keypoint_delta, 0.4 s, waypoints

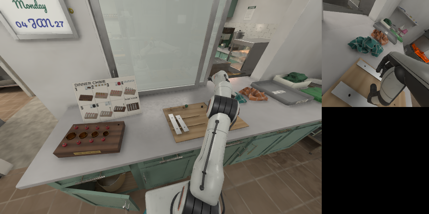R 532 575 761, 1 100 0, 95 0 31, 29, tips 23 31 155, 23 101 157, 9 62 105, -14 57 94, -30 55 85. Base. Camera 1563, 0 64 77, 100 0 0

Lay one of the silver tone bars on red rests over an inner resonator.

R552542520502501503502499501t500500500i500500500m500500500r500500500l500500500
